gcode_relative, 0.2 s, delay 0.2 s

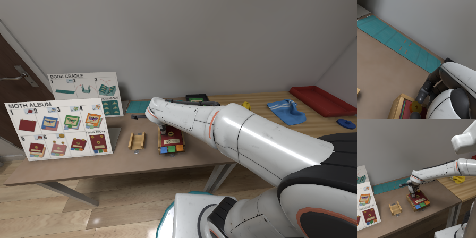R 479 267 57, 0 0 -100, 100 -2 0, 6, tips 25 47 153, 26 88 155, 9 62 97, -14 58 86, -30 57 78. Base. Camera 22 162 594, 71 4 -70, 6 -100 0

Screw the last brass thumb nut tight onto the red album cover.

G91 G1 X-1.0 Y1.0 Z-0.1 A0.1 B0.0 C-21.3 S0.0
M100 (middle) 0.0 0.5 -2.6
M100 (ring) -0.4 0.3 -1.2
M100 (little) -0.2 0.7 -2.0
